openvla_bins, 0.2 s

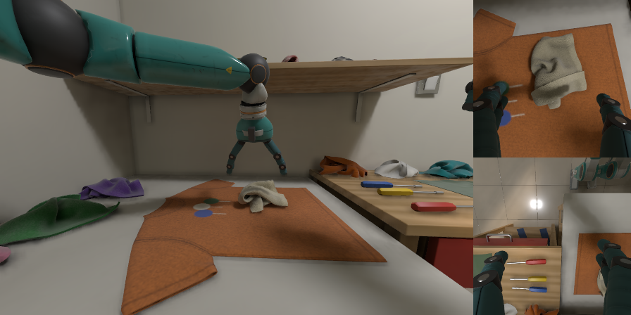R 365 -71 180, 1 99 16, -100 1 1, 126, tips 0 -75 146, 12 74 147, -12 74 147. L 53 30 441, 10 86 50, 97 4 -25, 126, tips 0 75 145, 12 -74 147, -12 -74 147. Base. Head 0 9. Camera 974, 0 -99 -15

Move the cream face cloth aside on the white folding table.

128 128 128 128 128 128 255 128 128 128 128 128 128 128 128 128 128 133 133 126 128 128 255 128 128 128 128 128 128 128 128 128 128 128 128 128 128
